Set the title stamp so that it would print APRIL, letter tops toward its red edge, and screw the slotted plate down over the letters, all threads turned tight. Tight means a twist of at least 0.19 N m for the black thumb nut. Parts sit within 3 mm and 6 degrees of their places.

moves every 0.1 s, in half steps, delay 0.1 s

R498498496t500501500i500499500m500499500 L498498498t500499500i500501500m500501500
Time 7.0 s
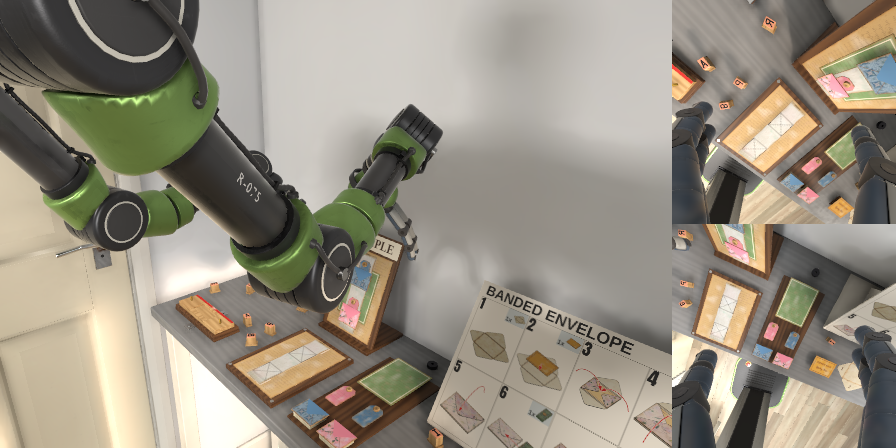C521 R513596471507599515594499466126t500425646i512574647m488574647e484565385 L473628522512599509599489487126t500575645i512426647m488426647e399573447

R492496490504500498500t500509500i500491500m500491500 L492496490504500498500t500491500i500509500m500509500
R482494480510500496500t500508502i500498501m500498501 L480494480510500494500t500492502i500503501m500503501
R458492460518500494500t500510503i500493502m500493502 L458490460518500488500t500489503i500508502m500508502
R432488436528500492500t500504499i500495499m500495499 L432488436526500482500t500496499i500505499m500505499
R411492419528500494500t500507498i500491499m500491499 L411490419528498482500t500493498i500510499m500510499
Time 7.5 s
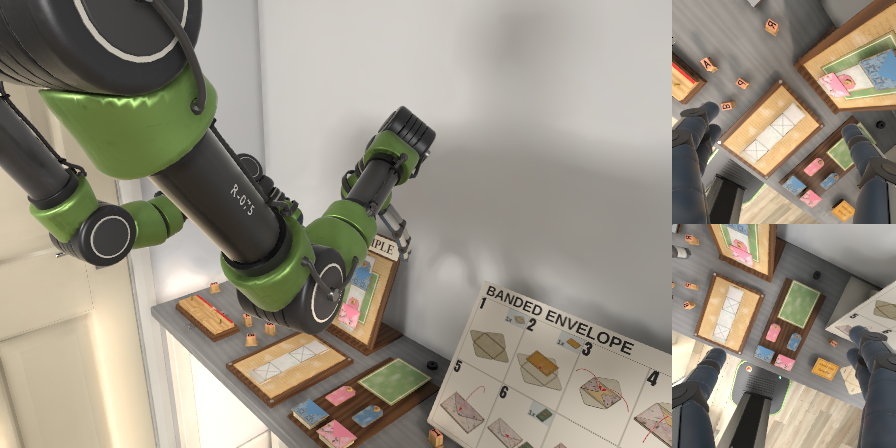C521 R507595466510596525594499466112t500436648i512565648m488565648e478573376 L467627517518597518598485486112t500564648i512435648m488435648e391581437

R403498411524500496500t500506497i500493498m500493498 L401498411524498486500t500494498i500508499m500508499
R415506423516498498500t500509499i500490499m500490499 L415506423514500492500t500490499i500510499m500510499
R440510444t500511500i500489500m500489500 L440512444506500496500t500489500i500511500m500511500
R468510470t500513500i500488500m500488500 L466510470502500500500t500488500i500511500m500511500
R486508488498500502500t500512500i500488500m500488500 Lt500488500i500512500m500512500
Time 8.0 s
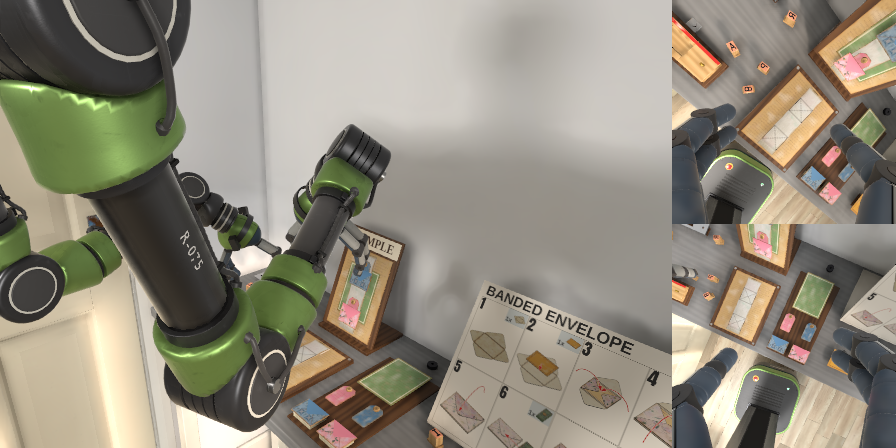C521 R491596452512592536594501466083t500450646i512550647m488550647e466584358 L450627502524593529597480484083t500550646i512450647m488450647e376588415

Rt500512500i500488500m500488500 Lt500488500i500512500m500512500
Rt500512500i500488500m500488500 Lt500488500i500512500m500512500
R498498496t500512500i500488500m500488500 Lt500488500i500512500m500512500
Rt500512500i500488500m500488500 Lt500488500i500512500m500512500
Rt500507500i500492500m500492500 L498498496t500495500i500505500m500505500
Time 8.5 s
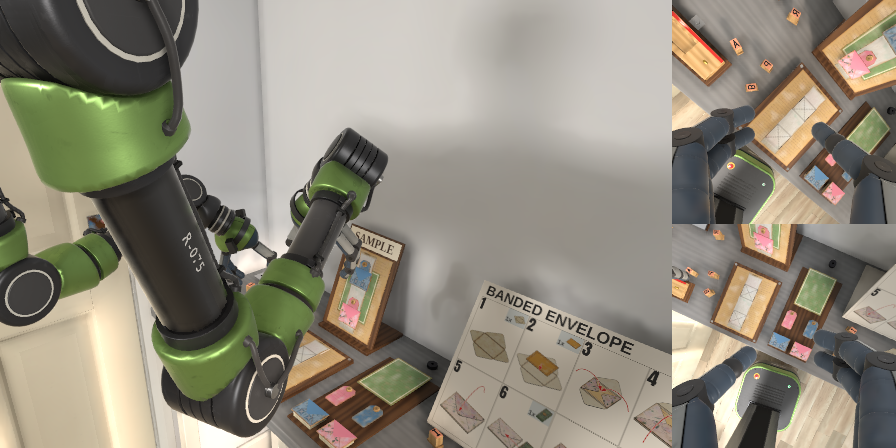C521 R491596452512593535594501466047t500468646i512532647m488532647e465584357 L450627502524593529597480484047t500532646i512468647m488468647e375588415

R500498498t500508498i500494499m500494499 Lt500490498i500507499m500507499
R500498496t500504500i500496500m500496500 L500498496t500496500i500504500m500504500
Rt500506499i500495499m500495499 Lt500493498i500506499m500506499
R498498496t500514496i500488497m500488497 Lt500485495i500512497m500512497
Rt500503500i500497500m500497500 L498498496t500497500i500502500m500502500
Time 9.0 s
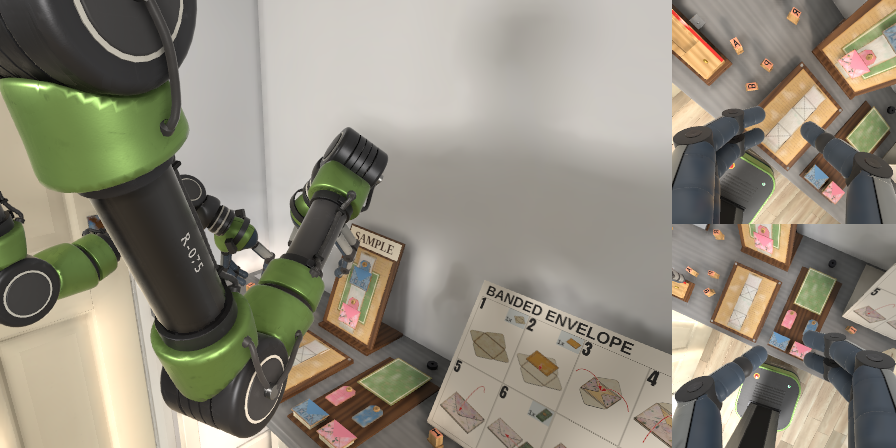C521 R491596451511593535594501466027t500479644i512523645m488523645e465584357 L450627502524593529597480484026t500520643i512477646m488477646e375588414

Rt500495501i500502501m500502501 Lt500505502i500498501m500498501
hold
Rt500495501i500503501m500503501
Rt500498501 B505504500
B513511500
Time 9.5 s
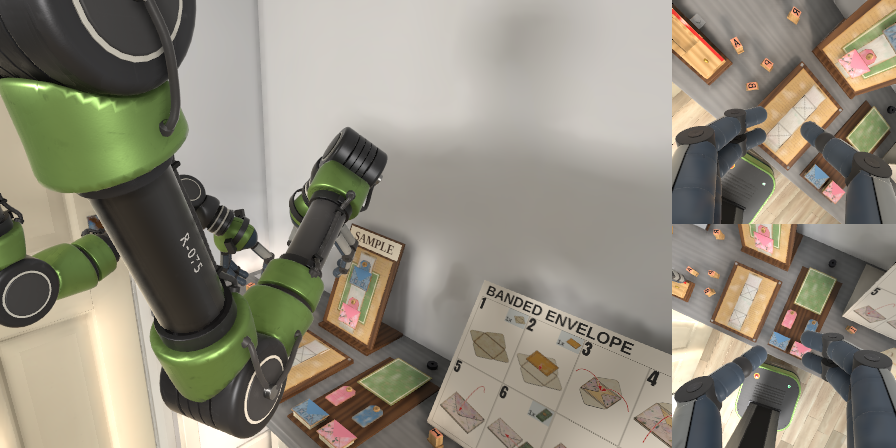C521 R490596452511593535594501466033t500475645i512525647m488525647e465584358 L450627502524593529597480484032t500525645i512476646m488476646e375588415

B521518500
B529525500
B536531500
B541535500
R498500502500500500500 B545539500
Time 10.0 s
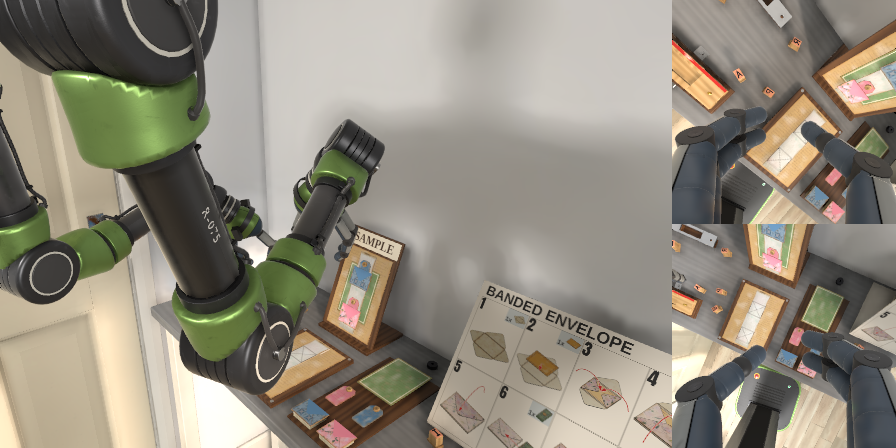C521 R491596474511593535594501466033t500474646i512525647m488525647e466584380 L450627524524593529597480484033t500525645i512476646m488476646e376588437

B549542500
R498498496 B551543500
B550542500
B549541499
B546539499
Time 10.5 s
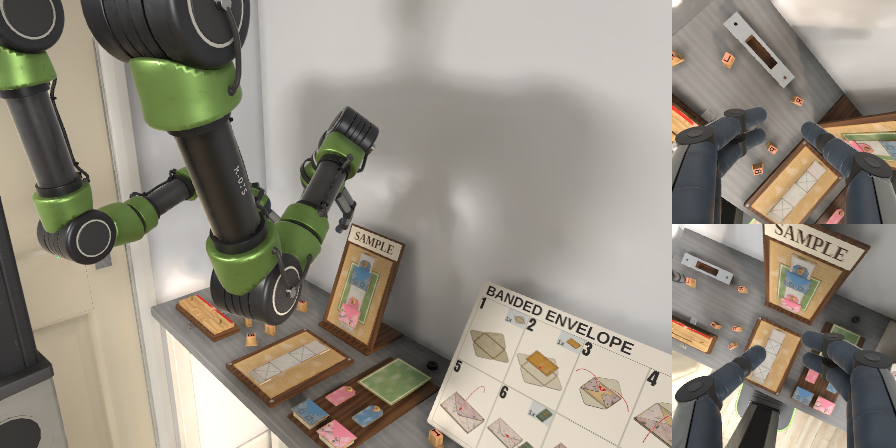C521 R492596510511593535594501466033t500474646i512525647m488525647e467584415 L451628560524593529597480484033t500525645i512476646m488476646e377588472

B542536500
B536532500
B530526500
B523519500
B515512500
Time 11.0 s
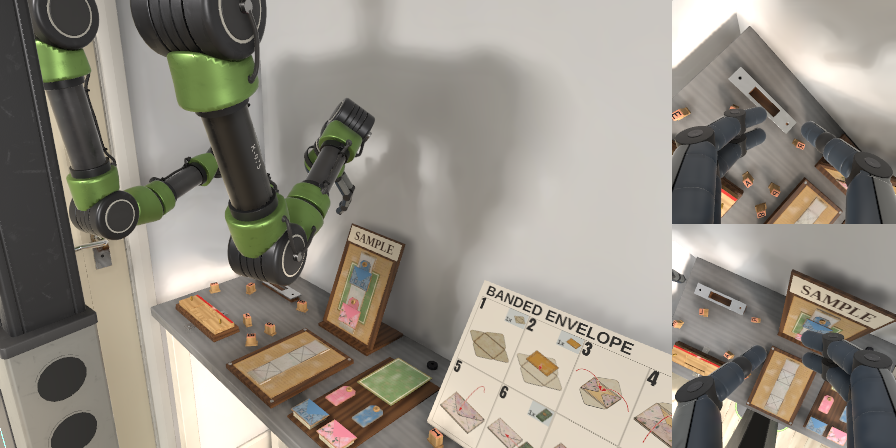C521 R492596534512593535594501466033t500474646i512525647m488525647e467584439 L452628585524593528597480484033t500525645i512476646m488476646e377588496

B506506500
hold
hold
hold
hold
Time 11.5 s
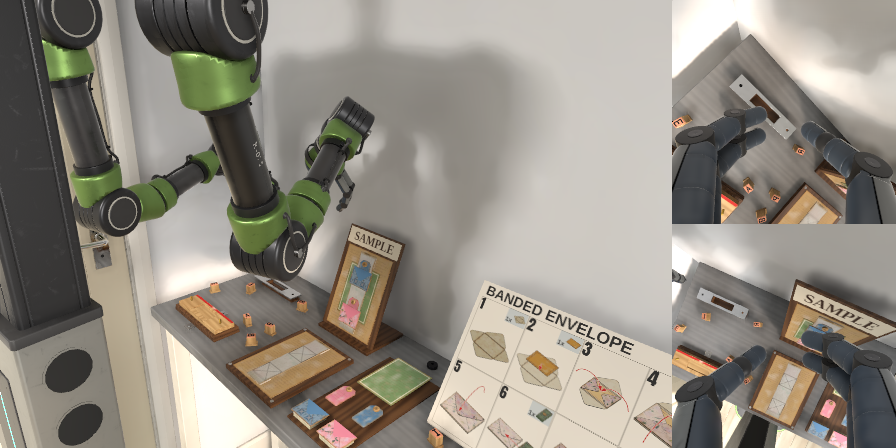C521 R492596535512593536594501466033t500474646i512525647m488525647e467584442 L452627585524593529597480484033t500525645i512476646m488476646e377588499

hold
hold
hold
hold
hold
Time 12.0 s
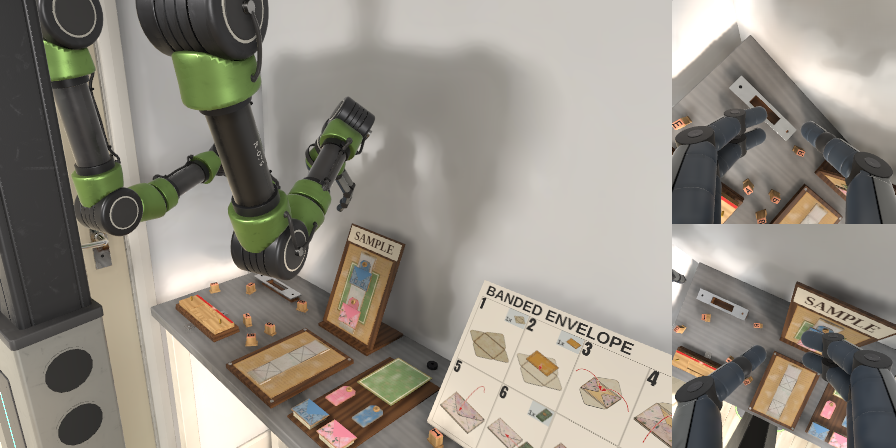C521 R492596536511593535594501466033t500474646i512525647m488525647e467584442 L452627586524593529597480484033t500525645i512476646m488476646e377588499

hold
hold
hold
L494500498498492498500
L486502496494484498500
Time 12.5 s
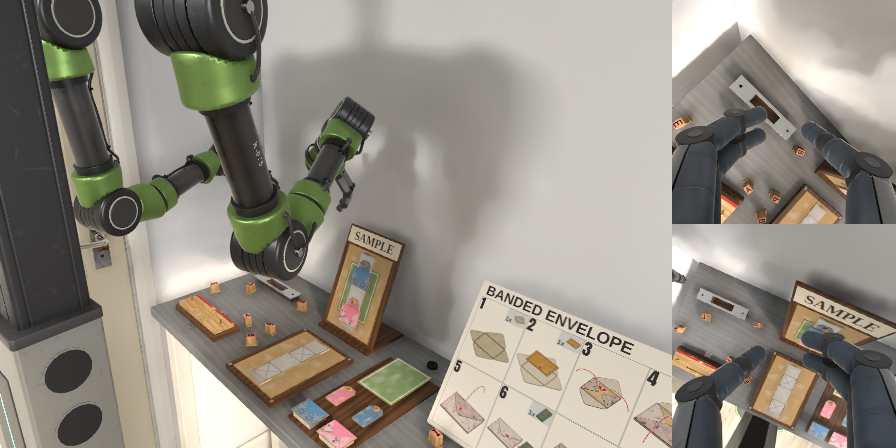C521 R493596536511593535594501466033t500474646i512525647m488525647e467584442 L452627586524593529597480485033t500525645i512476646m488476646e377588499

L472506494490468498500
L462510494486454498500
L454516494480440500500
L452518496478434504500
L452524496476432512500
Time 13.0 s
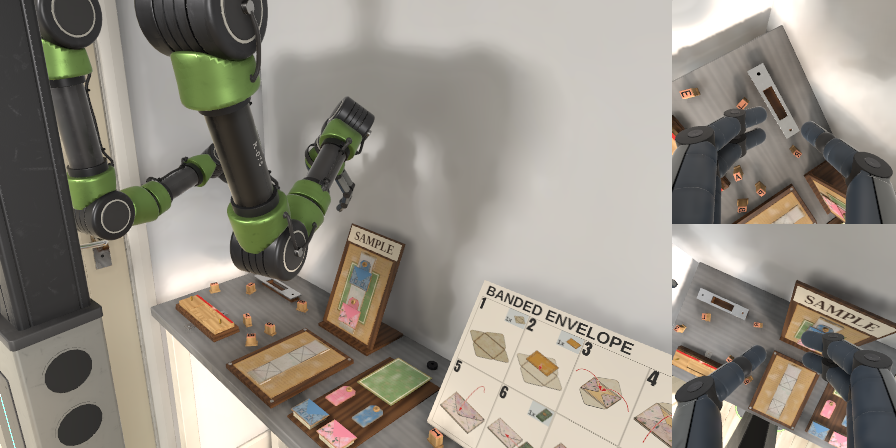C521 R492596536511593535594501466033t500474646i512525647m488525647e467584442 L443630585514596524595480522033t500525645i512475646m488475646e374589494

L456526498476434520500
L460526498476438526500
L466528498480444526500
L476528496486462520500
L486528496492480512500
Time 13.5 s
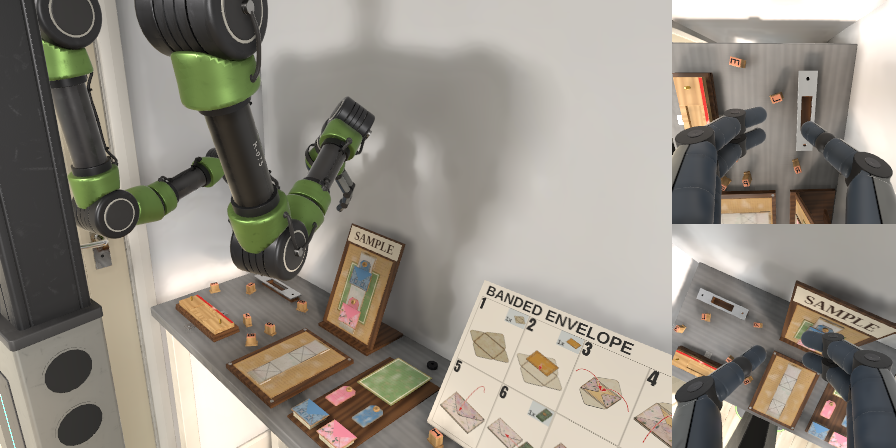C521 R493596536511593535594501466033t500474646i512525647m488525647e467584442 L435637585491599509578502563033t500525645i512475646m488475646e377588498

L494520496498492506500
hold
hold
hold
hold
hold
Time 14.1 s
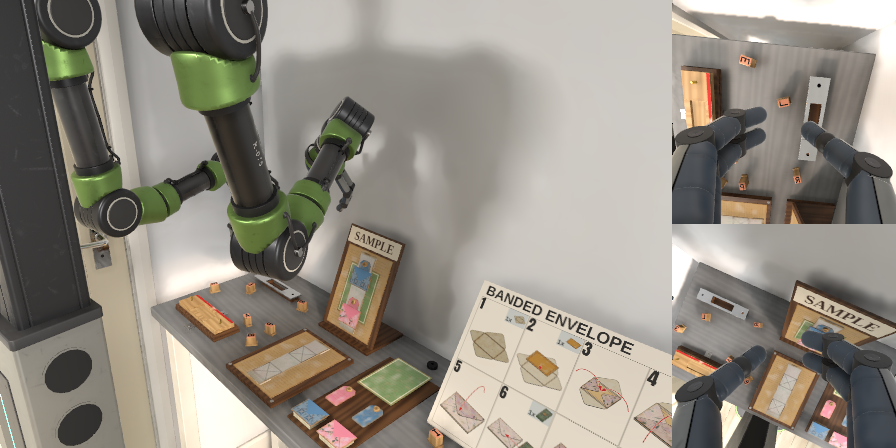C521 R492596536511593535594501466033t500474646i512525647m488525647e467584442 L434640585488599507575504566033t500525645i512475646m488475646e378588498

L500498500
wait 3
R498502498 L500502500
R498514498e500514502 L500512500e502514504
R498530498e502530502 L500528498e502530504
R500546496e500546500 L498546498e502546502
R500558498e500552498 L498558498e502550502
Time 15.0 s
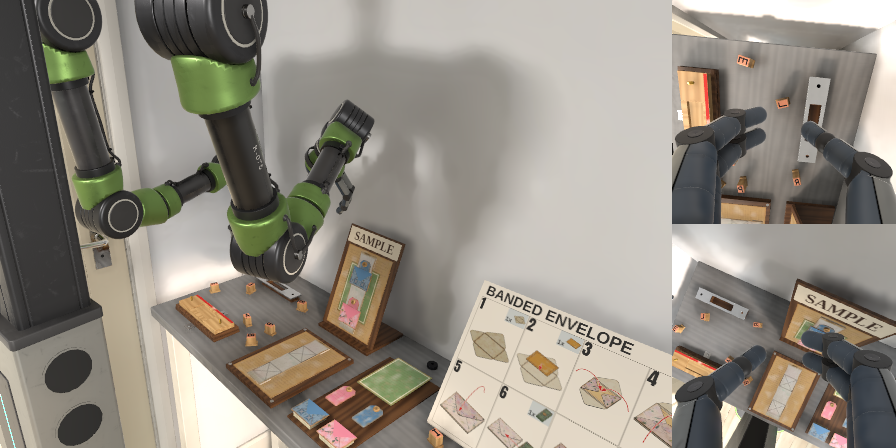C521 R492600536511593535594501466033t500474646i512525647m488525647e467589442 L434643585488599507575504566033t500525645i512475646m488475646e378593499

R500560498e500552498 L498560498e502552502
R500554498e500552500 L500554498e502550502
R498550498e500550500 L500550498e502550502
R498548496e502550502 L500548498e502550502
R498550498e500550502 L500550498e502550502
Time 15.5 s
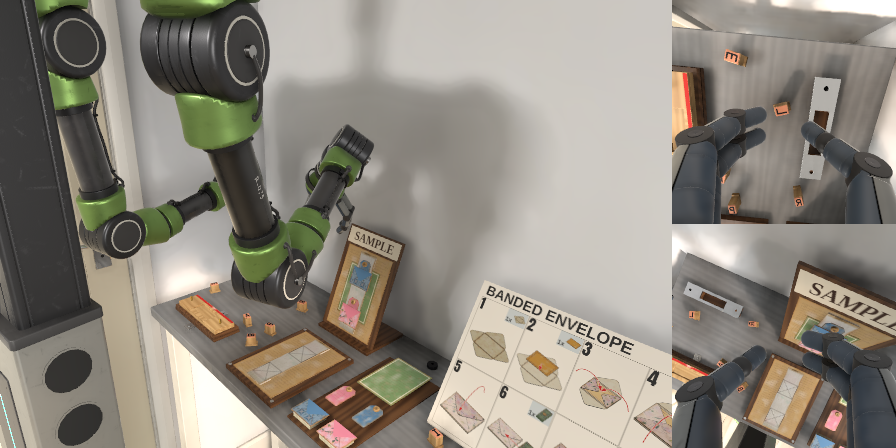C521 R492612536511593535594501466033t500474646i512525647m488525647e467600441 L434656585488599507575504566033t500525645i512475646m488475646e378604499

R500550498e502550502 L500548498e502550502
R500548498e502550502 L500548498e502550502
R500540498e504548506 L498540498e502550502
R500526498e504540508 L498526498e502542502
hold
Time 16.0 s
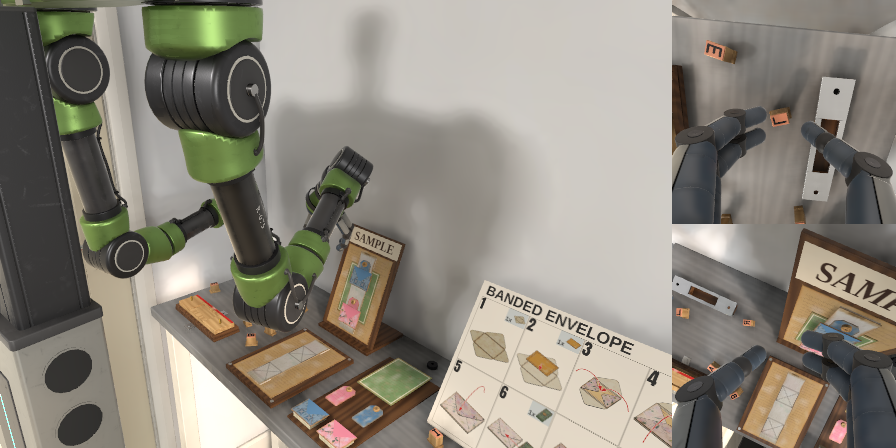C521 R492623536511593535594501466033t500474646i512525647m488525647e467611442 L434666585488599507575504566033t500525645i512475646m488475646e378615498

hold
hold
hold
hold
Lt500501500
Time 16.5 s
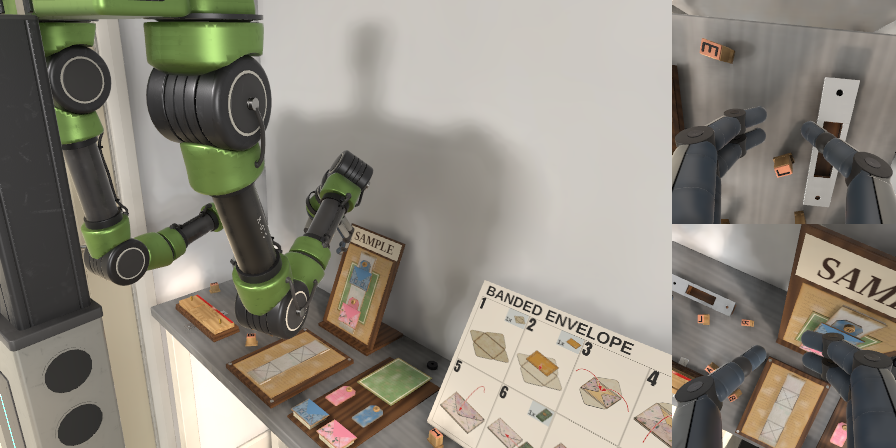C521 R492624536511593535594501466033t500474646i512525647m488525647e467612442 L434667585488599507575504566033t500525645i512475646m488475646e378616499

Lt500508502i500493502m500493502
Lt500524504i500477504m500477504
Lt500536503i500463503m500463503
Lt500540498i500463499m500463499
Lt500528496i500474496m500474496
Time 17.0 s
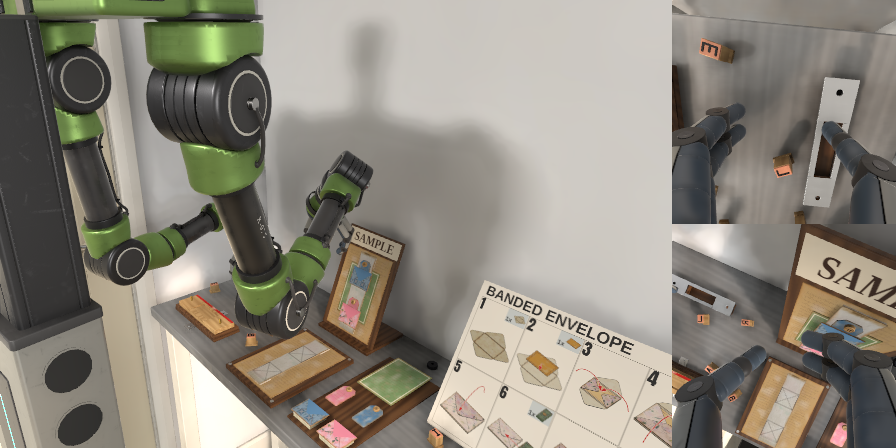C521 R492624536511593535594501466033t500474646i512525647m488525647e467612442 L434667585488599507575504566101t500560649i512442651m488442651e378616499

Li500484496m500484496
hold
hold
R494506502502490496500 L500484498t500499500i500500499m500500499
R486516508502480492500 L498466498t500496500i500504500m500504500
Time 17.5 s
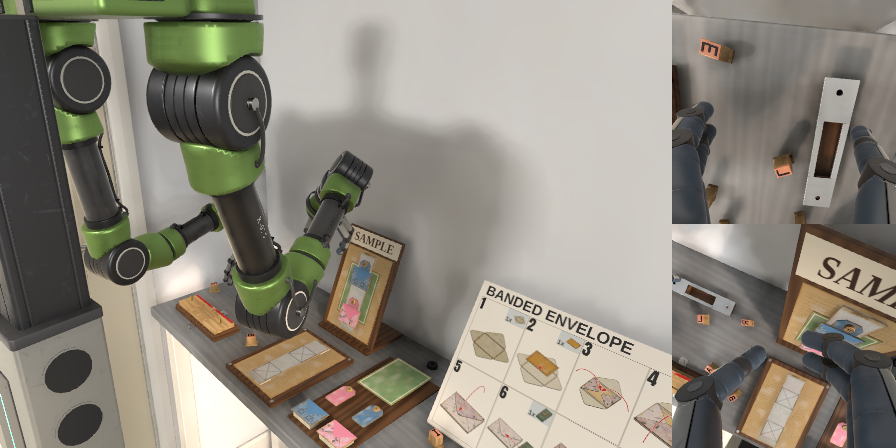C521 R492624536512593536595501467033t500474646i512525647m488525647e467612442 L434667585488599507575504566126t500574646i512427647m488427647e378616499

R474534520504460484500 L492432498504506494500t500496500i500505500m500505500
R466550528508444478500 L482404498512512488500t500492500i500508500m500508500
R458560536510432470500 L468376498522518478500t500489500i500511500m500511500
R454564538510426466500 L456360496530524472500t500489500i500511500m500511500
R452564538508424462500 L450352496540528468500t500490500i500511500m500511500
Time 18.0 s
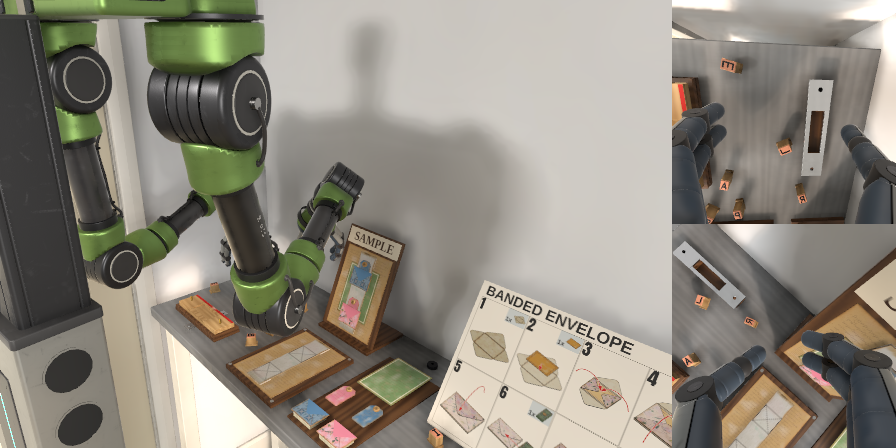C521 R485635543511589545598484508033t500474646i512525647m488525647e465612444 L430645585500598519581489558104t500561646i512440647m488440647e373616493

R454562538508422460500 L448350498546530468500t500490500i500511500m500511500
R456558536508424458500 L446350498554530466500t500490500i500511500m500511500
R460554536508424456500 L446352498560530466500t500490500i500511498m500511498
R460550532506426454500 L446356496566528464500t500490496i500511493m500511493
R460544530504426454500 L448360496572526465500t500490491i500512487m500512487
